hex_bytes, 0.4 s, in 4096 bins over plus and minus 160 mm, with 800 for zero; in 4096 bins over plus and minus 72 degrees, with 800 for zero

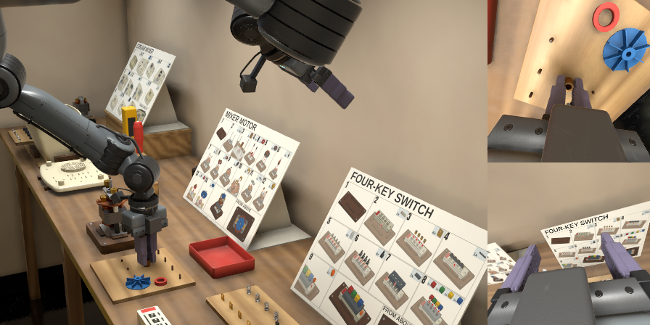R 153 244 1172, 66 65 37, 42 9 -90, 94. L -229 688 1403, 0 100 0, -74 0 -67, 14. Base. Camera 720, 0 31 95, 100 0 0

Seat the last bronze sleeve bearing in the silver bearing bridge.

8008008008008008000007C67FC6C88008007CFED5800800800
